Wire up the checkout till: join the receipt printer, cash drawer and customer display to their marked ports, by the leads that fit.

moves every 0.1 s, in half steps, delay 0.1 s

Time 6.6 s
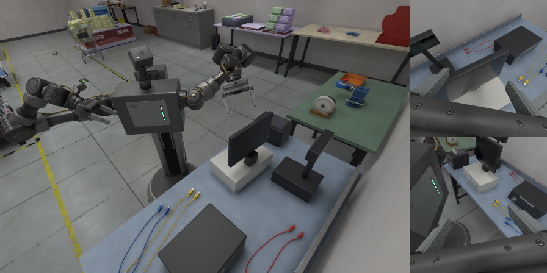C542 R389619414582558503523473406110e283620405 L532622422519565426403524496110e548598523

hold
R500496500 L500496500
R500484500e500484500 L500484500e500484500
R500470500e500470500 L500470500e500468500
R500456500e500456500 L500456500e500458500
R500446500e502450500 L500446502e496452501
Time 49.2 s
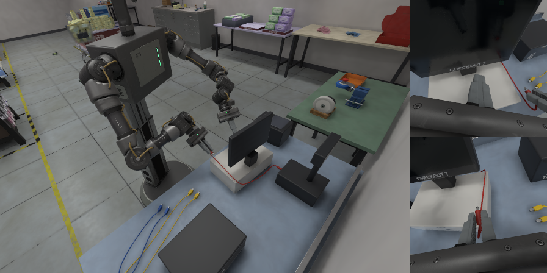C542 R495682416561566456436508424011e417652384 L529664426531560427405514471000e510632542

R495534551499514508500e518522558 L516540510499492508500
R496552559499516510500e528518567 L520556511499488510500
R499572565500520512500 L522580511500486512500
R505582554499518510500 L522588511500484514500
R512580531501512508500 L518584510498486512500
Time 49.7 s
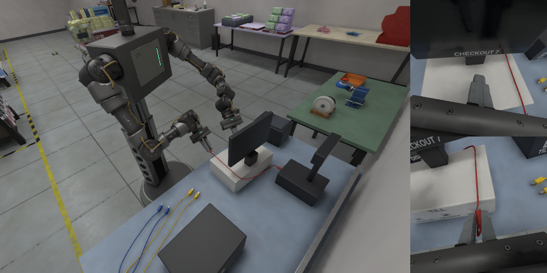C542 R494697431547571447425501434011e426655401 L534681429532564430408504461000e505638543

R515566508503506504500 L509566505499490508500
R511552494502504502500 L502550502501492506500
R507530491 L500524500
hold
L500500500
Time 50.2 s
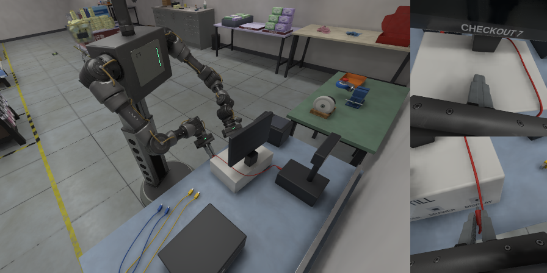C542 R497708431544572446422500437011e433652403 L535692430533565432410499456000e502642542

hold
L500500500
L500504500
L500508500
L498508500
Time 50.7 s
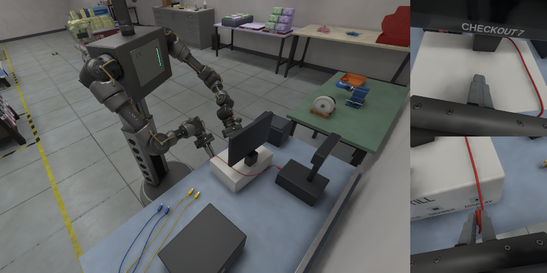C542 R497708431544572446422500437011e433652403 L535693430534565432411499455000e502642541

hold
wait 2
R500502498 L500502500
R501502496500500502500 L500504500
R505500491 L500508500
R505500489 L500510500
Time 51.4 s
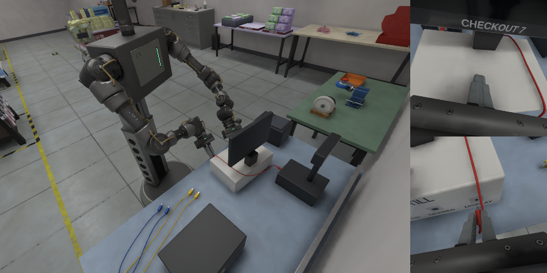C542 R497709431543572446422500437011e432652402 L535694430533565432410499456000e501643541

R507500489 L500510500
R507500491 L500514500
R507500491 L500518502
R509500491 L500522502
R509500491 L500524502502500502500
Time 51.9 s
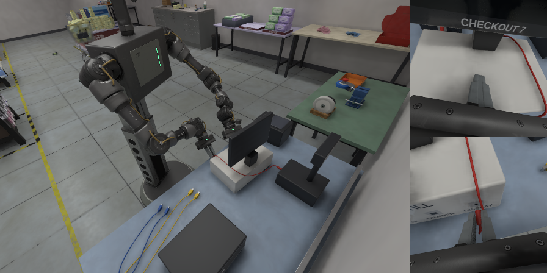C542 R499709428543572446422500437011e433650401 L535694430534564431410499455000e501643541

R509502491
R509502491
R511502488
R512500486
R514500482
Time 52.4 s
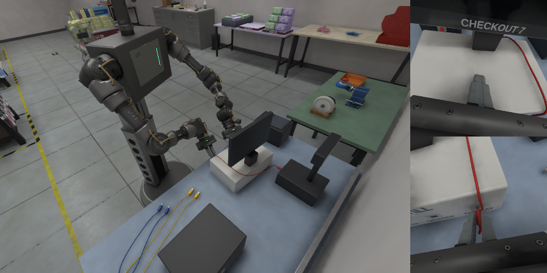C542 R500709427543573447423500437011e434650400 L535694430534563430410499455000e501643541

R515500480
R514500482 L501524504
R514500482
R513500480
R517500477
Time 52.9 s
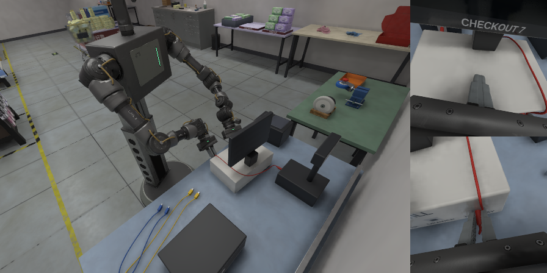C542 R501709426543573447423500436011e435649399 L535694430534563430410499455000e501643541

R520500473
R522500471
hold
hold
hold
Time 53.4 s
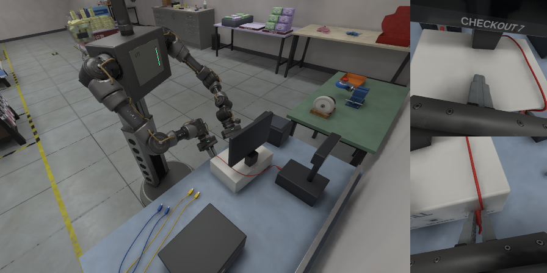C542 R501709425543574448423499436012e435649399 L535694430534563430410499455000e501643541

hold
R511500488
R502500500
R500500502
R500500502
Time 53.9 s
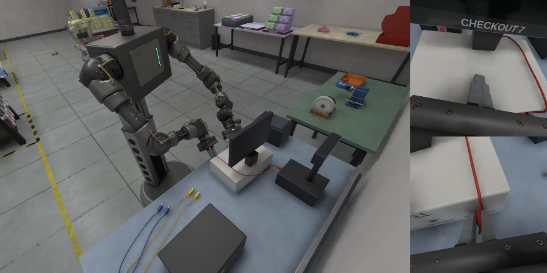C542 R501709425543572446422500437011e435649399 L536694429534563430410499455000e501643541

hold
hold
hold
hold
R502502500
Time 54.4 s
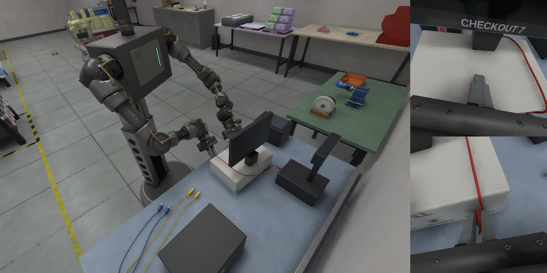C542 R501709425544572446422500437011e435649399 L535694429534563430410499455000e501643541

hold
hold
hold
R502502500500500500525
hold
hold
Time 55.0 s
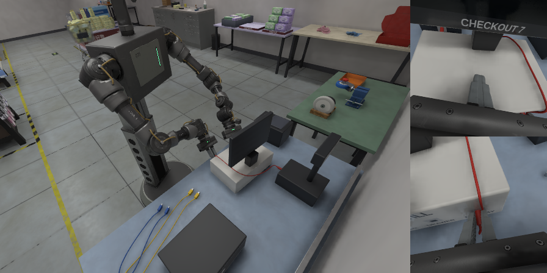C542 R501709425544572446422500437021e435649399 L535694430534563430410499455000e501643541

hold
hold
hold
R502500500500496502500 L499522504
R499492504503488504500 L497520505505502503500
R495484509503478504500 L497516506504504501500
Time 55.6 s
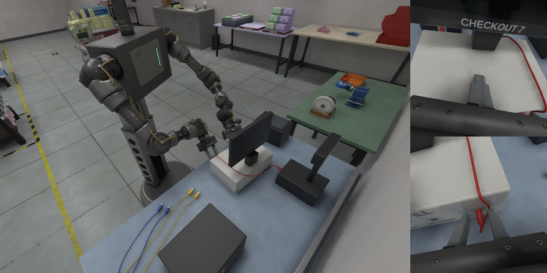C542 R501708426545573448425499434036e434649398 L535694430534563430410499456000e501643542

R493480511503472506500 L497512506504504501500
R491476511503466506500 L497508506504506501500
R491476509503464506500 L497504506502506502500
R491474507501464506500 L497498508500506500500
R488476504501464508500 L497494506500506500500
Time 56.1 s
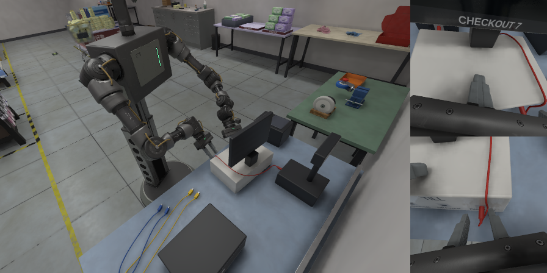C542 R499702429555576465448498415036e431647389 L534694431530563429408499460000e502642544

R486474502503464508500 L495488505500506500536
R484474498503464508500 L495486505500506500500
R483472492503466506500 L495488507498506500500
R480472487503466506500 L495486507498506500500
R475472481503464508500 L493488505498506500500
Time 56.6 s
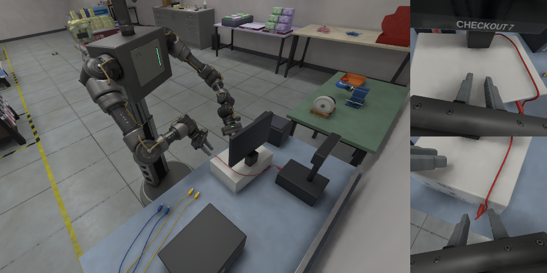C542 R494694427558580484478497403036e428640376 L533691433526563427406499465036e504641547

R472470472503464508500 L493486505498508500500
R466468456503464508500 L491484505498510500500
R461468441503464506500 L491482505498510498500
R456468427503466506500 L489482506498510498500
R454470418505468505500 L487482506498510498500
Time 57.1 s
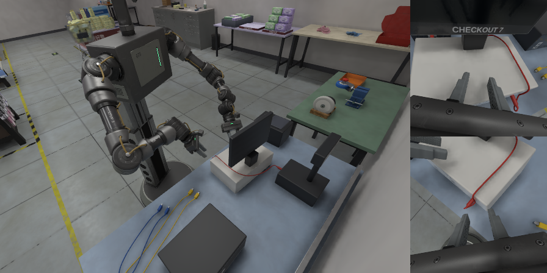C542 R485686415555583505510499401036e415625355 L530687434521561424404499473036e505639550

R453470412505468503500 L489480506498512500500
R453474412502468502500 L487482506498512500500
R454478414502468502500 L486482504496510499500
R454482414504468499500 L484486504496512499500
R458490419504468497500 L484486504498512500500
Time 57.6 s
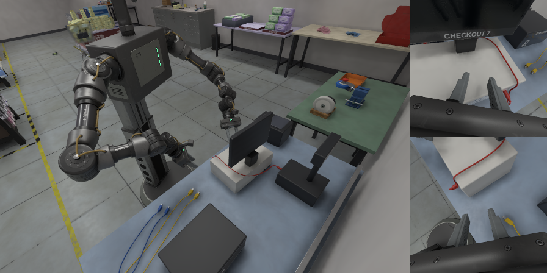C542 R473680392550584522538502408036e388609341 L527682435513559420401499483036e507637553

R461502425503466495500 L484486502498512500500
R467518438503466495500 L482488501498510498500
R476540455505466493500 L484492498498510498500
R486560474505466493500 L484494498498508500500
R494576489503466494500 L488494498498506500500
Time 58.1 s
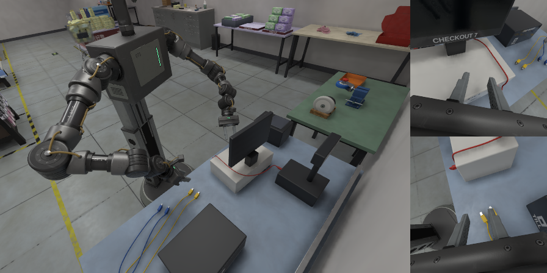C542 R465689377543580541567502426036e379605340 L522679435506557418400500492036e508635554

R500582502503466494500 L488496498498506500500
R501580510503470495500 L490498497498506500500
R502570512503476495500e545534516 L492498499
R504556512501480496500 L494498499500502500500
R503540508499486496500 L494498499500502500500
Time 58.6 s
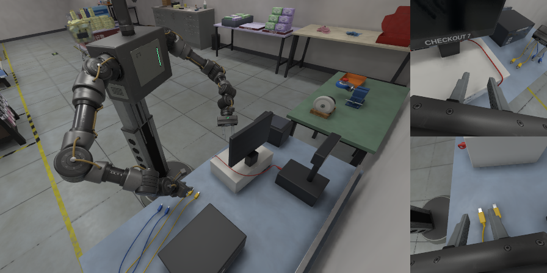C542 R466706379536577552582501442036e389615344 L520678435503556418400499496036e508635554

R501520506
hold
hold
hold
R499508496500500502494
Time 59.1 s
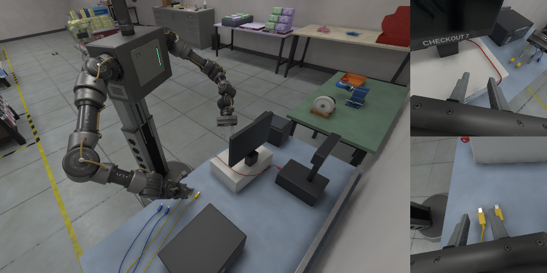C542 R466708380536577553583500444036e391616345 L519678435503556417400499496036e508635554

R499516492
R501522494
R502526498
R502528502
R503528504
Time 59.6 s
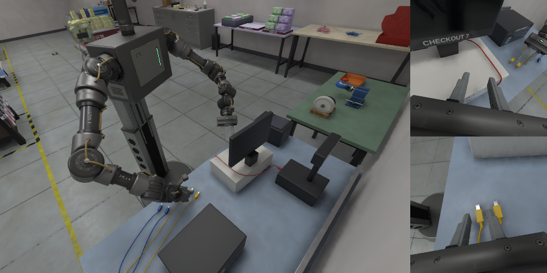C542 R466715379535577553583501444030e393619346 L520678435503556417400499496036e508635554

R503524506
R503518506
R500510502
R500506502
hold
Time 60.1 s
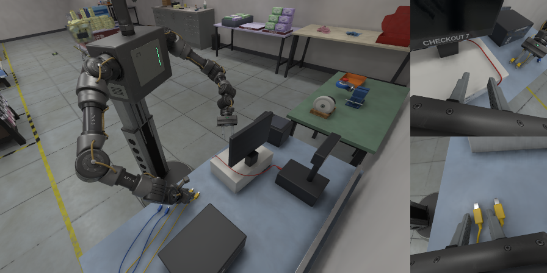C542 R466718379535577553583501444030e395622348 L520678435503556417400499496036e508635554

hold
R500500500500500500470
hold
hold
hold
hold
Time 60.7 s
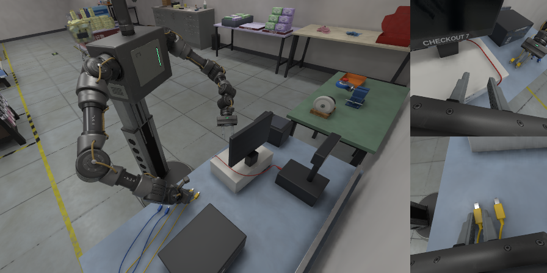C542 R466719380535577553583501444014e395622348 L520678435503556417400499496036e508635554

hold
R500496500 L498500500500502500500
R500476502502498498500 L492498497498506500500
R505454507505498495500 L481496495496510499500
R512432516511498494500 L469496492494516499500
R520420527515496492500 L458494490494522501500
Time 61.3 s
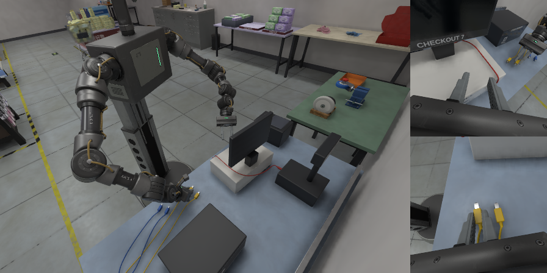C542 R468710381536574557584501445014e393619346 L516678434497554416400500504036e508635554

R532418544519494491500 L454494486492526501500
R542424557521494491500 L453494484490528503500
R551430564521494489500 L455498484490530503500
R554434565519494489500 L457496484490532503500
R554440565519496489500 L461498481490530503500
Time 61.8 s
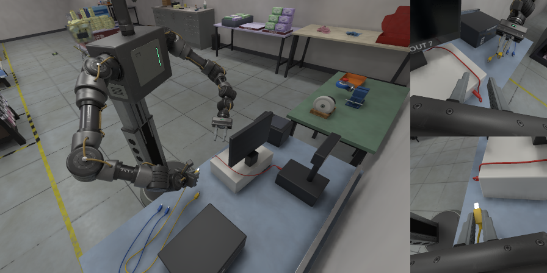C542 R479691395539560570587502450014e396616345 L504677429474547416404499529036e509634549

R551446564517496490500 L465500483490526503500
R547462562517496490500 L471502484492520503500
R540480557515496492500 L480500487494514503500
R529498548513496492500 L486502490498510500500
R521504535509496493500 L493504493498506500500
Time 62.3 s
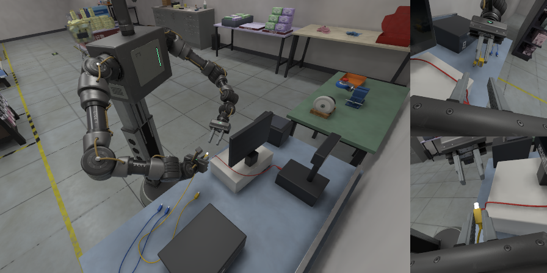C542 R490683410540546579589502454014e404621349 L497677426459542419411499545036e510633541

R509506521 L495502495
R501502508502500500500
hold
hold
L492508487502500500488
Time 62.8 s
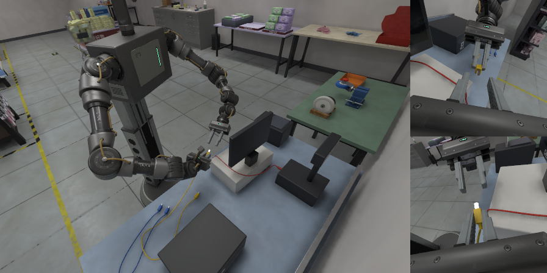C542 R491683413540544580589502454014e405623351 L497677425458541419411499546036e509633540

L486514472502500502500
L483516464
R500500498 L483516468
L486514476
L492510485
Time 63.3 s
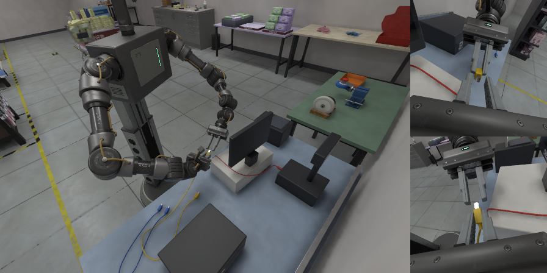C542 R491683413540544580589502454014e405623351 L493681417458541419411498546024e507634532

L495504493
L497502496
hold
hold
L500500500500498500476
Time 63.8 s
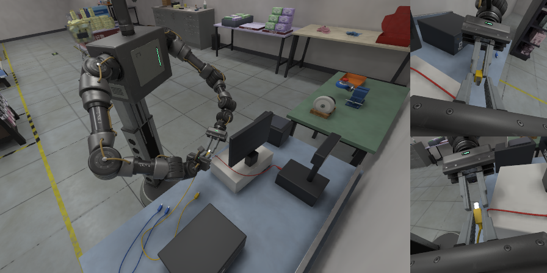C542 R491683413540544580589502454014e405623351 L492682416458541419411498546024e506635531

hold
hold
hold
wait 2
R500500500500500500519
hold
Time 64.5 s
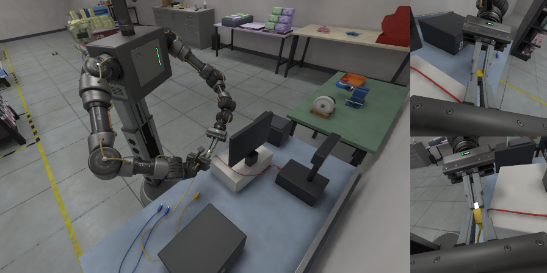C542 R491683413540544580589502455014e405623351 L492682416458541419411498545007e506635531

hold
hold
hold
hold
L500498500503498506500
R500500500502500500500 L500498500516484530500
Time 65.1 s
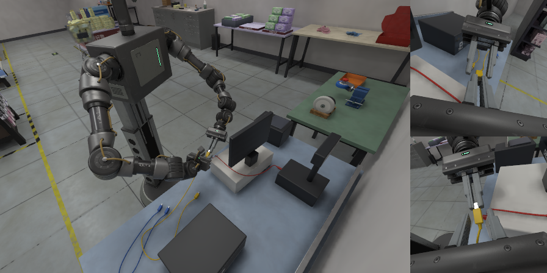C542 R491683413540544580589502455033e405623351 L492682416458541419411497545007e506635531

L500500500530470558500
R500500502502500498500 L500500500539462573500
R500500502504500497500 L500500500539462577500
R500500502504500497500 L498500500539462575500
L498500500541462575500e475526493
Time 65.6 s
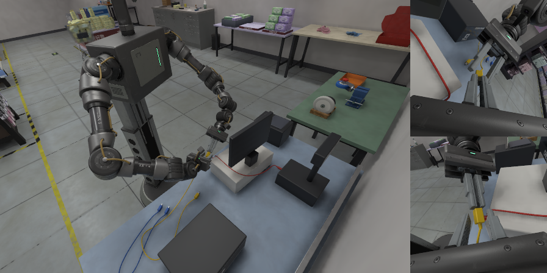C542 R491684413541541581589502455033e405624351 L492682416458541419425435506007e502640530

R500498500502500498500 L500500500541460577500
R500498500504500497500 L500500500539462573500
L500500500530470558500
R500502502502500500500 L500498500520480540500
R500502502502500500500 L498500500512488525500
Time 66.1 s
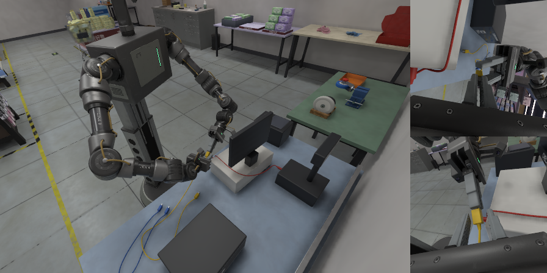C542 R491683413541539582589501455033e405625352 L492682416458542419472409468007e497644528

L500500500508492513500
L500500502505496505500
hold
hold
R500500500500500500467
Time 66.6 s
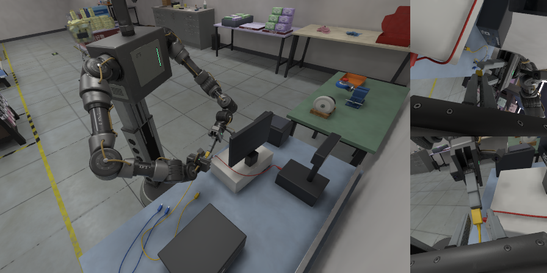C542 R491684413541538583589501455033e405625352 L492682416458542419482409462007e496645528

hold
hold
hold
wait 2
L498500500500502502529
hold
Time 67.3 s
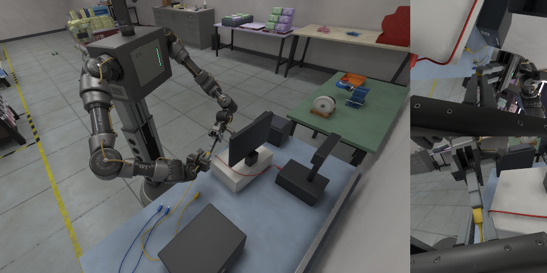C542 R491684414541538583589502455016e405625352 L493682416459542419482409462007e496645528

hold
L498500500500500500500
hold
hold
L501498504
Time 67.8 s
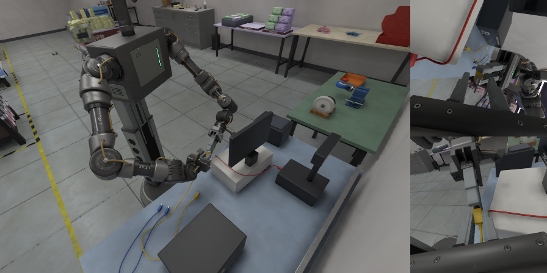C542 R491684413541538583589501455016e405625352 L492682416458542419483409462036e496645528

L508492515
L514484528
L522478541
R500498502500502500500 L524478545
R501500504497508505500 L521486531504494497500
